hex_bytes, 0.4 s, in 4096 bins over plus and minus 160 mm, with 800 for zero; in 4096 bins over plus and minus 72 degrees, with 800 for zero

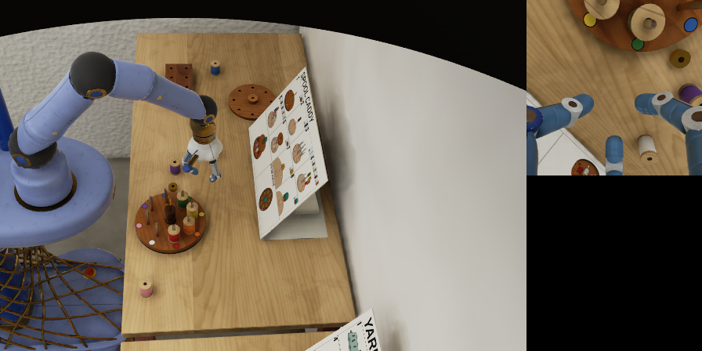R -54 1400 1135, 4 100 5, -55 -2 84, 45, tips 0 -30 146, 26 15 147, -27 15 147. Base. Camera 1512, 6 78 63, 100 -7 0

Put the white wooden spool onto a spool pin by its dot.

543BA994B80E84B873AFF800800800800800800800800800800800800
